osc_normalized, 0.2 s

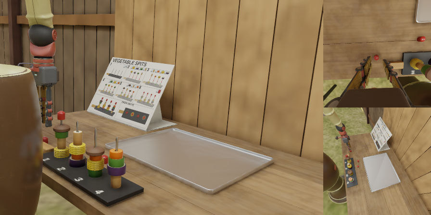R 365 264 86, 0 -1 -100, -1 -100 1, 37. Base. Camera -137 -728 372, 72 66 -21, 69 -73 5

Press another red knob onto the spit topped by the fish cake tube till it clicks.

[0.001, 0.009, -0.065, 0.000, 0.000, 0.000, 0.44, 0.000, 0.000, 0.000]
